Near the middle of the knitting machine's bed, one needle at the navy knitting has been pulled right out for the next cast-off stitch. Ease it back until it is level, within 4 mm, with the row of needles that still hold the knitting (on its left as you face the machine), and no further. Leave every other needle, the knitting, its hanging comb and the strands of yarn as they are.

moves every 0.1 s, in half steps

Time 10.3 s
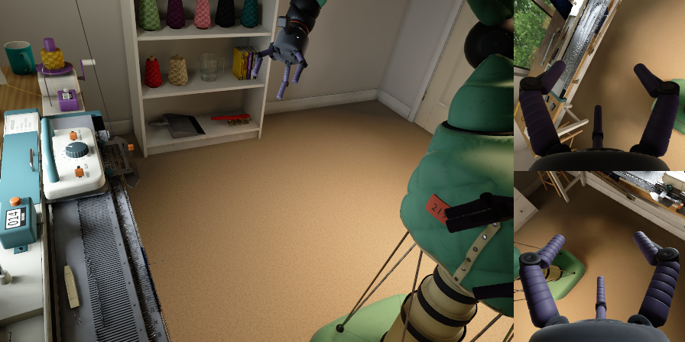C537 R520589457473558423406466506102e581481483 L564573321421560516525508596102e671473325

R503496499 L503498499
R496498488501502498500
R490500469503506499500
R477504438507510497500
R466508411508514496493
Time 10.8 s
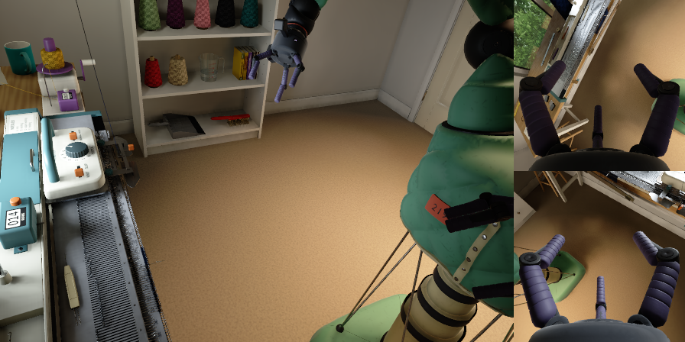C537 R517590451471560426406467509100e581480481 L564573321422560515525508596102e671473325

R455510392511516495500
R450514378511520495489
R444514372512522496500
R446516371512522493486
R443516371512522493500
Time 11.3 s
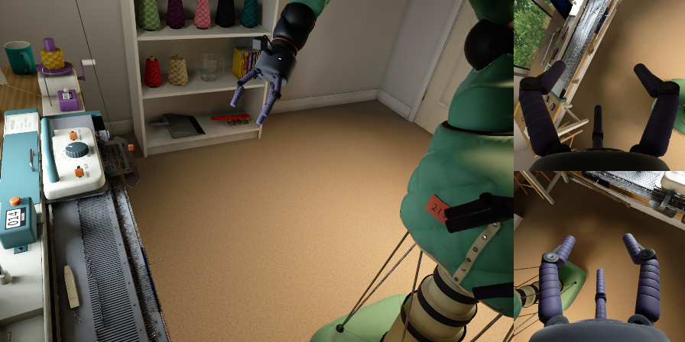C537 R506594425465567435407470519074e576479470 L564573321422560515525508596102e671473325

R442516373512522493486
R440518372512522493500
R439520373513522495486
R436522374513522495500
R436522374513522495487
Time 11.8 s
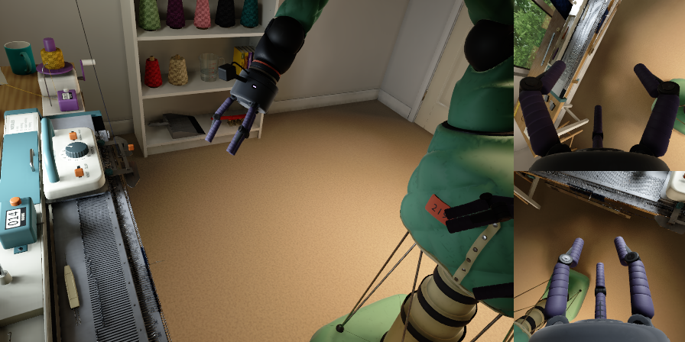C537 R493599399459575448409472531051e566483456 L564573321422560515525508596102e671473325

R434522377511522495500 L503496499
R433524379511522495495
R431526385511520495500
R431526392511520495500
R429528398511520495500
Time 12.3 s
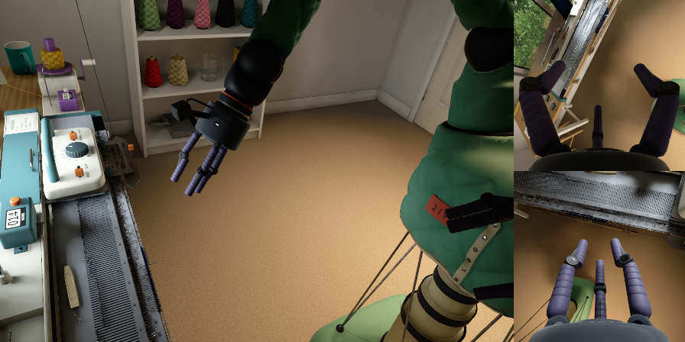C537 R478605374456581460413474542041e553490437 L564573321422560515525508596102e671473325

R425532398511520495500
R421538400511520495500
R421540407511518495500
R426540420509518497500
R436534442508514498500
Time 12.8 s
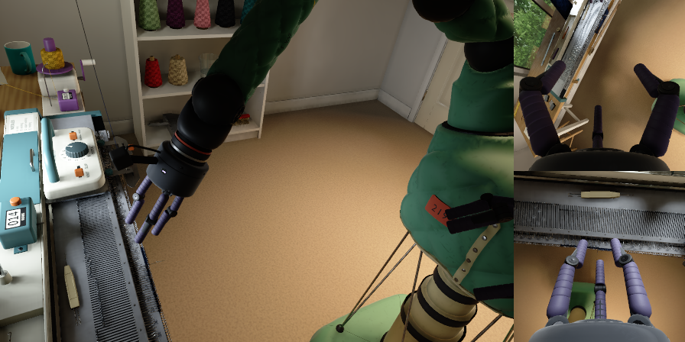C537 R463614355455585473418474551041e543504417 L564573320422560515525508596102e671473325

R447528457506512499500
R459520475504508501500
R472514484503506499500
R484510491
R491504496
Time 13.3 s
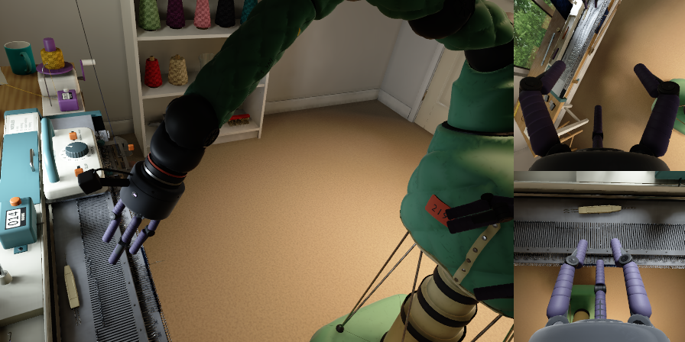C537 R456618350455587478421473554041e540515408 L564573321422560516525508596102e671473325

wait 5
R502496501
hold
hold
hold
hold
R503494502
hold
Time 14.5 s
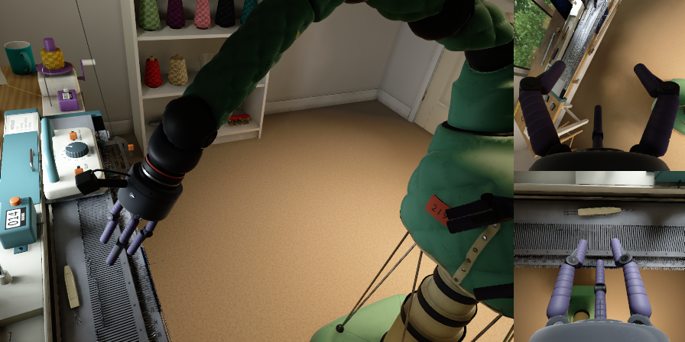C537 R455618350455586478421473555041e540516408 L564573321422560516525508596102e671473325

hold
hold
hold
R502502501
R499508502
R497516501
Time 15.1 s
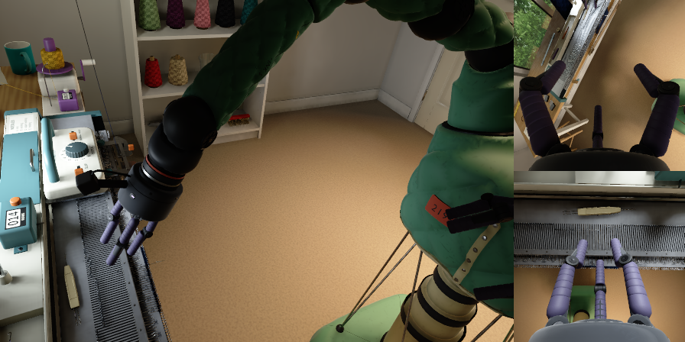C537 R455619350455586478421473555041e540517408 L564573321422560516525508596102e671473325

R494522501
R493524500
R491524499
R491526499
R487522498
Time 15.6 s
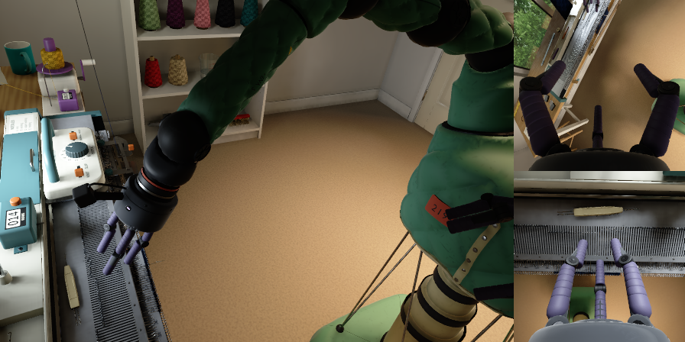C537 R453625349455587478421473555041e539522407 L564573321422560516525508596102e671473325

R483516496
R480508491
R476500489
R476498489
R476496489
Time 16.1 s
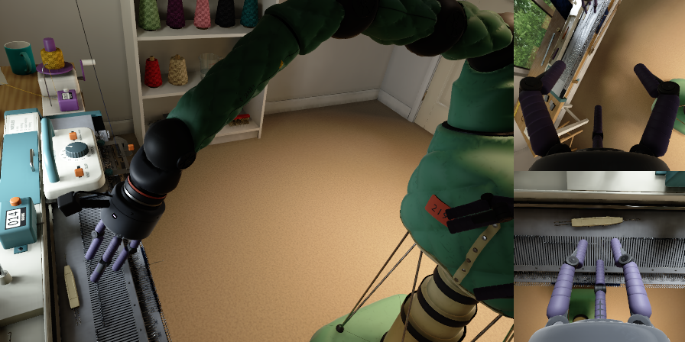C537 R448627347455587478421473555041e538529404 L564573321422560516525508596102e671473325

R478496490
R481498489
R484496491
R489496495
R494496498
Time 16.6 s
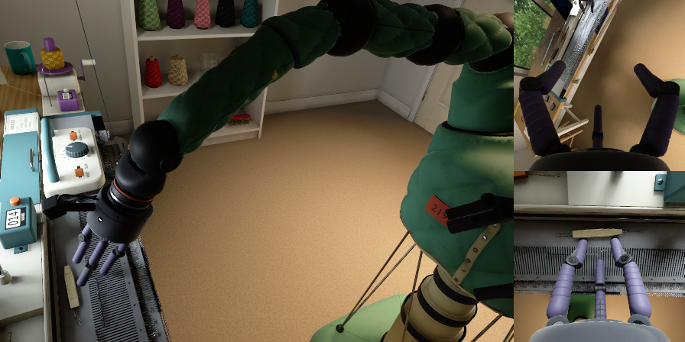C537 R444627345455587478421473555041e538535401 L564573321422560516525508596102e671473325

hold
hold
R502498501
hold
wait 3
R500496500
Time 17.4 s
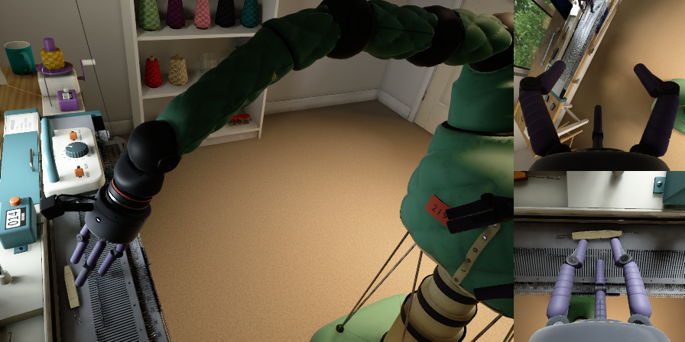C537 R443627345455586478421473555041e538536401 L564573321422560516525508596102e671473325

R498496499
R497496498
R497496498
R496496499
hold
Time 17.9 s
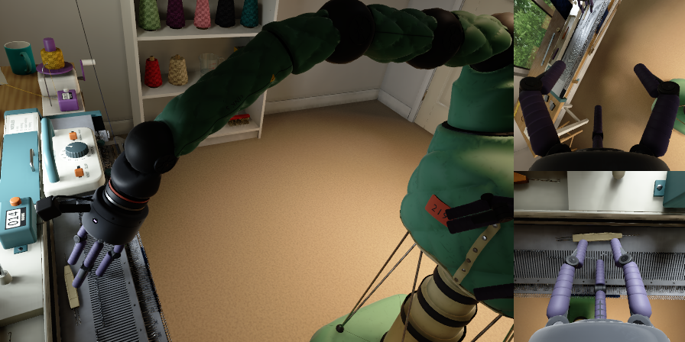C537 R442627344455587478421473555041e538538400 L564573321422560516525508596102e671473325

R497496501
hold
hold
hold
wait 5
R508490503
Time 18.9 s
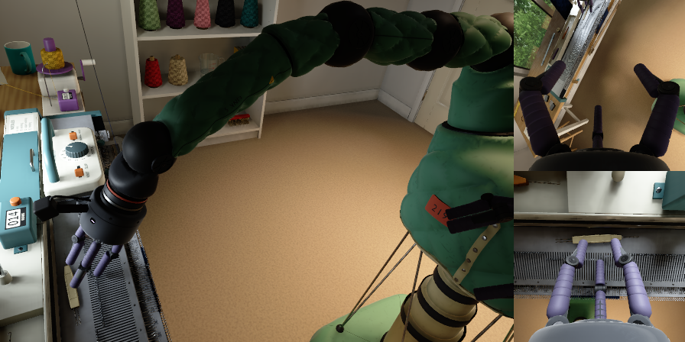C537 R442627344455586478421473555041e538539400 L564573321422560516525508596102e671473325

R513484506500502500503
R519474508
R524468511500500500522
R529458515
R532450517500500500540
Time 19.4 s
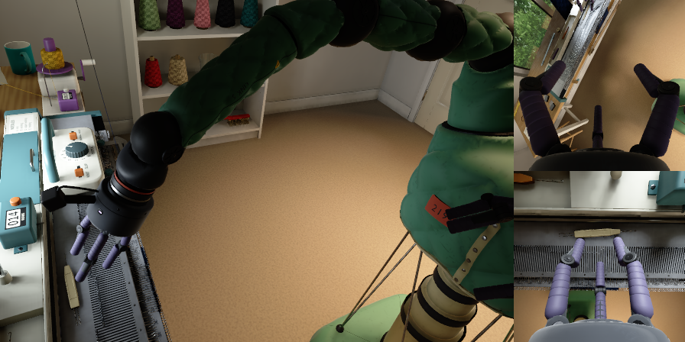C537 R445623346455586478421473555057e538530403 L564573321421560516525508596102e671473325

R536440518500500500532
R539430517500500500526
R544418520
R544412520
R538422519
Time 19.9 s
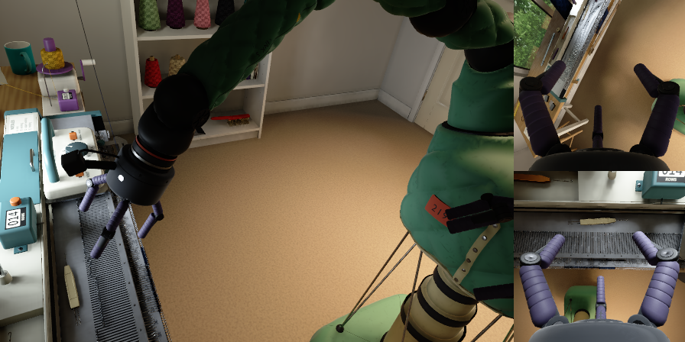C537 R453608349454586478421472555102e541511409 L564573321422560516525508596102e671473325

R530440516
R518464510
hold
hold
hold
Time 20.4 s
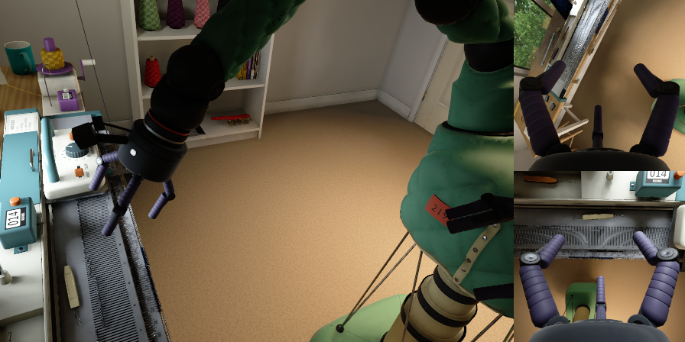C537 R456601351455586478421473555102e544504411 L564573321422560516525508596102e671473325

hold
hold
hold
hold
hold
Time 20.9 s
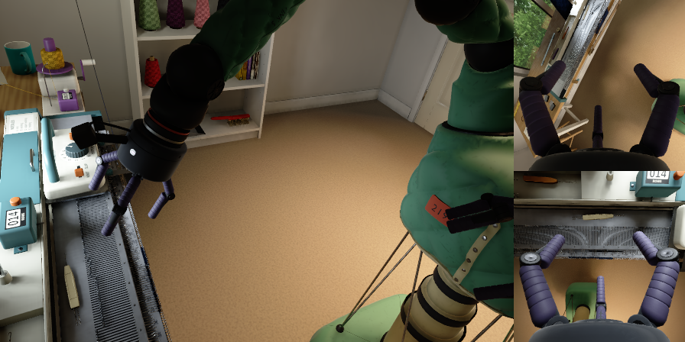C537 R456601351455586478421473555102e544504411 L564573321422560516525508596102e671473325

hold
hold
hold
hold
hold
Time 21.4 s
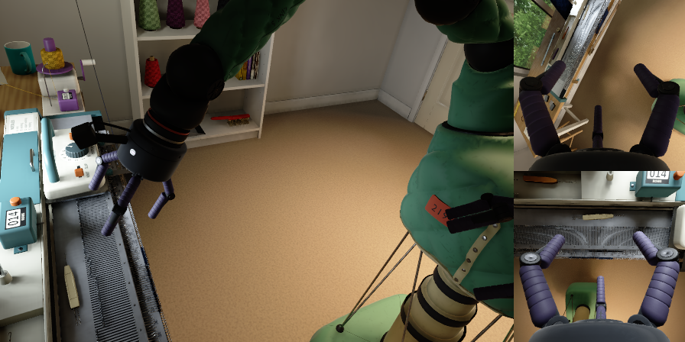C537 R456601351455586478421473555102e544504411 L564573321422560516525508596102e671473325

done
